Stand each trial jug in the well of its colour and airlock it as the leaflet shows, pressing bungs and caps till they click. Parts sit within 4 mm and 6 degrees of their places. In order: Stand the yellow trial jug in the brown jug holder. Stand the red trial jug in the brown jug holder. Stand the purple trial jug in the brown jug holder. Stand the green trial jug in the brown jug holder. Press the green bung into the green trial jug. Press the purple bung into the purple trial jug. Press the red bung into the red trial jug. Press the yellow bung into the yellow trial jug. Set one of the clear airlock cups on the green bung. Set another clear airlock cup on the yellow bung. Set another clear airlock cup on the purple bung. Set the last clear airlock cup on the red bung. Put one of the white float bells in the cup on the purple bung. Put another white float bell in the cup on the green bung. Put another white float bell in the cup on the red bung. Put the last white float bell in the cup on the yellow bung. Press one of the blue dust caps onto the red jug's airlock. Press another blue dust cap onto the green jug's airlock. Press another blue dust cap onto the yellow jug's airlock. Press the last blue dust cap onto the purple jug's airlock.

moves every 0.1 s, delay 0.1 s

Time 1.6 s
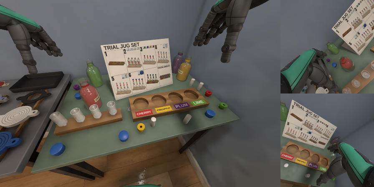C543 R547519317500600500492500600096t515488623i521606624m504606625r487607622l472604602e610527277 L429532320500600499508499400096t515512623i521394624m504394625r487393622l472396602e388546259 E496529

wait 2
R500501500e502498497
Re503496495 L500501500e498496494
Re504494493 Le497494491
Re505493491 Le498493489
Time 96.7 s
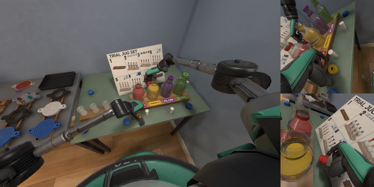C551 R518623380494598483404499527012t514529623i517567625m507544563r490542557l478541552e578550313 L499633318500600500441500419043t515493625i515414625m507456574r490460566l479461559e412586253 E486548

hold
R500498500
R499500500
hold
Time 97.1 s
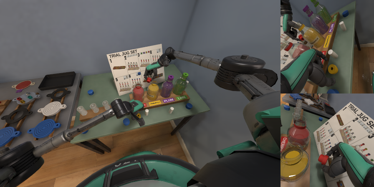C551 R518617381494598483404499527013t516528624i516567625m507545563r490542556l478542551e579547313 L499633318500600500441500419043t515493625i515414625m507456574r490460566l479461559e412586253 E486548

R499489500504496501500
R497475499510492502500
R496465497514490503500
R494464495515489503500e521484493
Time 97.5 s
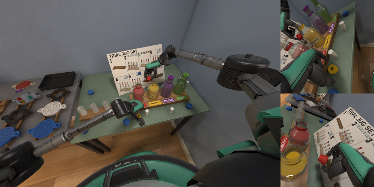C551 R517610381494599492402495519013t516528624i516567625m507545563r490542556l478542551e585544312 L499633318500600500441500419043t515493625i515414625m507456574r490460566l479461559e412586253 E486548

R493466494515488503500
R492469492514488503500
R490472490514489503500
R489475489514489503500
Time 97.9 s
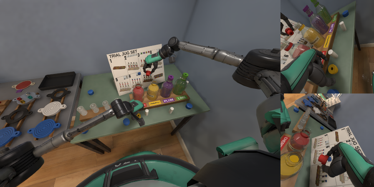C551 R514596379489599512401489500013t516528624i516567625m507545563r490542556l478542551e592540309 L499633318500600500441500419043t515493625i515414625m507456574r490460566l479461559e412586253 E486548

R488478486515488503500
R486480483514488503500
R485483481514489503500
R485486480514489503500e511496492
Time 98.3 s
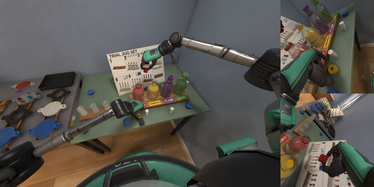C551 R509588374482594529402487483013t516528624i516567625m507545563r490542556l478542551e596539306 L499633318500600500441500419043t515493625i515414625m507456574r490460566l479461559e412586253 E486548

R486491479514488503500
R489495480514488503500
R492500480515489503500
R493502480515489503500
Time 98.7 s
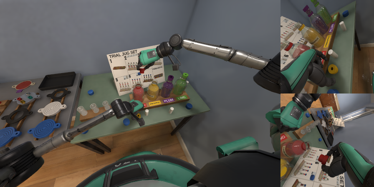C551 R503583365471584546408489462013t516528624i516567625m507545563r490542556l478542551e602539301 L499633318500600500441500419043t515493625i515414625m507456574r490460566l479461559e412586253 E486548

R495504480514488503500
R496504481514488503500
R496504483514489503500
R497505485514489503500
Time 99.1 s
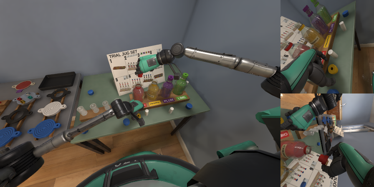C551 R500584358460572556415494447013t516528624i516567625m507545563r490542556l478542551e606541298 L499633318500600500441500419043t515493625i515414625m507456574r490460566l479461559e412586253 E486548

R499507487515489503500
R499509489515488502500
R500510492515488502500
R501511493514489503500
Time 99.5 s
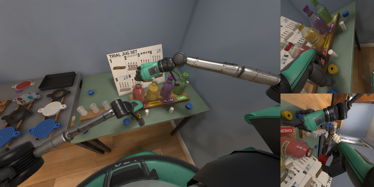C551 R499586353447557563425504434013t516528624i516567625m507545563r490542556l478542551e609544294 L499633318500600500441500419043t515493625i515414625m507456574r490460566l479461559e412586253 E486548

R501508495510492502500e503503496
R500503498
hold
hold
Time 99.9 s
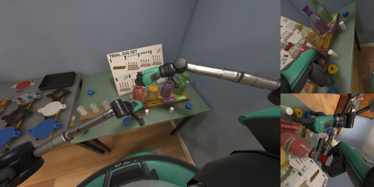C551 R499589351439547564433512427013t517528624i516567625m507545563r490542556l478542551e610546292 L499633318500600500441500419043t515493625i515414625m507456574r490460566l479461559e412586253 E486548

hold
R498501500
R497502501
R497504501
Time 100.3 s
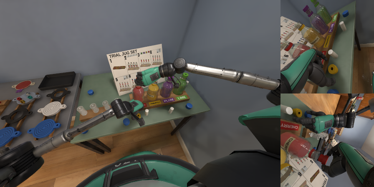C551 R498589351439547564433512427013t517528624i516567625m507545563r490542556l478542551e610546292 L499633318500600500441500419043t515493625i515414625m507456574r490460566l479461559e412586253 E486548

R498505501
R499505500
R500505500
R501506500t503531488r500501499
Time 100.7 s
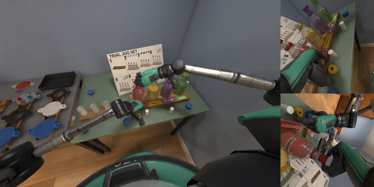C551 R498592351439547564433512427013t517528624i516567625m507545563r490542556l478542551e609547293 L499633318500600500441500419043t515493625i515414625m507456574r490460566l479461559e412586253 E486548

R500506500
R500507500
R500506500
R500505500
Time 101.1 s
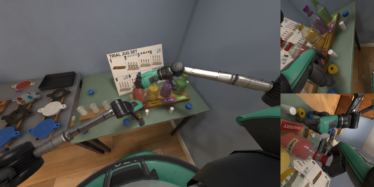C551 R498594351439547564433512427013t516528624i516566625m507545563r490543556l478542551e608548293 L499633318500600500441500419043t515493625i515414625m507456574r490460566l479461559e412586253 E486548

R500506500
R500506500
R500507500
R500508500
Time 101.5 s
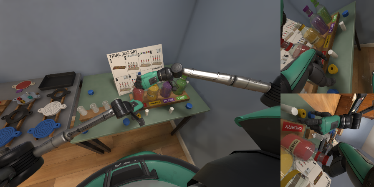C551 R498596352438546564433512427013t515528624i516566625m507545563r490543556l478542551e608549293 L499633318500600500441500419043t515493625i515414625m507456574r490460566l479461559e412586253 E486548

R500500501500500500500
hold
hold
R500501500
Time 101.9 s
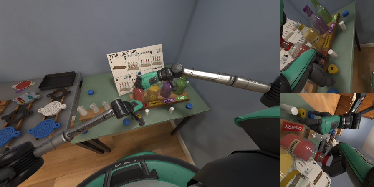C551 R498596352438546564433512427013t516528624i516566625m507545563r490543556l478542551e608549293 L499633318500600500441500419043t515493625i515414625m507456574r490460566l479461559e412586253 E486548

hold
hold
Rt504530488i505470487 L500501500
Rt502515496i502485496 L501509499t500495500i500506500
R500502500t500499500i501500500 L502516498t500489500i500511500
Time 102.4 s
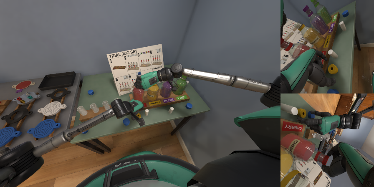C551 R498596352438546564433512427013t515528624i515566624m507545563r490543556l478542551e608549293 L499633318500600500441500419043t515493625i515414625m507456574r490460566l479461559e412586253 E486548

Ri501501500 L501513499t500489500i500512500
Rt501499500i501501500 L500507500t500490500i500512500
Rt501499500i501501500 Lt500491500i501513500
R500499500t500497500i500503500 Lt500491500i500506500
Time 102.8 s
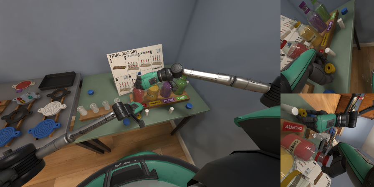C551 R498596352438546564433512427016t515526624i516569625m507545563r490543556l478542551e608550293 L499638317500600500441500419022t515480625i515429626m507456574r490460566l479461559e413587252 E486548

R503492501498503501500t500489500i500510500m500499505r500499502l500500502 Lt500491500i500506500
R507484502496507502500t499485500i499517500m500499506r500498506l501498505 Lt501490497i502513496m500500499r500500499l500500499
R510483504494511503500t500485500i499515500m500500506r500499504l501497504 Lt502478493i504527490m500500497r500500497l500500497
R513487505492514504500t500491500i500507500m499500506l501498504 Lt503469488i506534485
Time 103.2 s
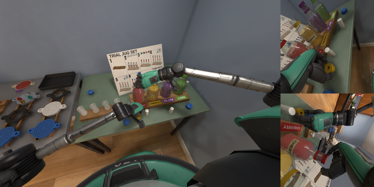C551 R500592352442548566428508431035t515513624i515583625m507544568r490541560l478540555e611547291 L499638317500600500441500419017t515477625i515434626m507456573r490460565l479461559e413587251 E486548

R514492506491516505500i500501500m499499505r500500502l500500503 Lt503467488m500500497r500500497l501499497
R514495506491516505500m500499504 Lt503465487i507534485m500500497r500500497
R515496506492516505500r500500502l500500502 Lm500500497l501499498
R515495506492516505500m500500501r500500502 Lm500500497r500500497l500500498
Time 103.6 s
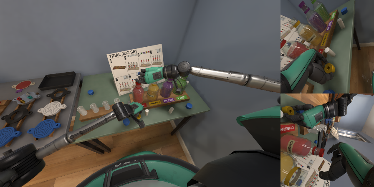C551 R506589355455554571414494449043t515507624i515586625m506543574r490541562l478540558e614543287 L499638317500600500441500419015t516476624i515435625m507456569r490460561l479460555e413587251 E486548

R514496506491516505500r500500502
R514496506491516505500r500500502l501500501 Lt502467488i506533486m500500497r500499497l500500498
R513497505492515504500 Lt502469489i506531487m500500497l500499498
R511497504493513504500r500499501 Lt502470489i506530487m500500497r500499498
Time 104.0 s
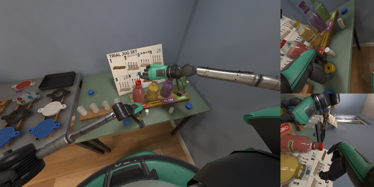C551 R512588358466559573406484469043t515507624i515586625m506544574r490541565l478539559e616540285 L499638317500600500441500419015t516476624i515435625m507456566r490460559l479460553e413587251 E486548

R512497505492513505500r500499501 Lt502472490i505529488m500499498r500499499l500499499
R513497505491514505500 Lt502473491i505527489r500499499l500499499
R514497507491515504500 Lt502474492r500499499
R515496508491516504500 Lt502472491i503529488r500499499
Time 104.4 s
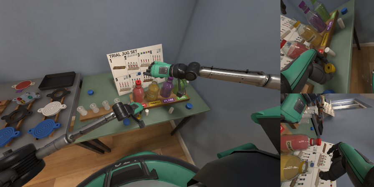C551 R518587360477566571403476491043t515507624i515586625m506544574r490540566l479539560e618538282 L499638317500600500441500419016t515476624i517434626m507455563r490458557l478458551e413587251 E486548

R515496507491517505500 Lt503470490i503531487
R514496507492517505500 Lt503469489
R515496508492517505500 Lt503470490i505530488r499499500
R515496508491516505500 Lt503471490i505529488
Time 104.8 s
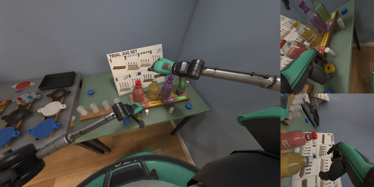C551 R524586363489574567406470517043t515507624i515586625m506544574r490540566l479539560e619539280 L499638317500600500441500419016t515476624i515435625m507455563r490458556l478458551e413587251 E486548

R515496507491516505500 L501493501t503472491i504528489
R514496507491516505500 L502480502
R514496507491516505500 L504467505500501500500t505469489i500531486
R515497508491516504500 L507458510t507467488i499533484
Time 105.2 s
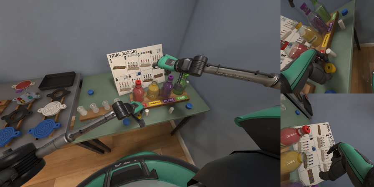C551 R531585366498582558416467543043t515507624i515586625m506544574r490540566l479539560e620538279 L500635318500600500441500419015t513476624i522435626m507455563r490457556l478458551e413587252 E486548

R515497508491516504500 L509453514500502500500t508466487i501534483
R515498508491516505500 L511451515t507467488i503533485
R515499508491516505500 L511452516500502500500t504468489i505531487e511482527
R515499508491516504500 L511452516500502500500t501469489i505530487
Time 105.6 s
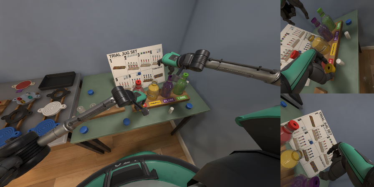C551 R538584369504589546431470566043t515507624i515586625m506544574r490540566l479539560e619538280 L503616323500600501439500421016t518476624i515435625m507455563r490457556l478458551e416582261 E486548

R515500508491516504500 L514456520499503500500t500470490i505529488
R516501508492516504500 L519465529499504500500
R516501508492516504500 L523471535500505500500t501468488i502531486
R516501508491516505500 L525474537501505500500t503469489i502531486
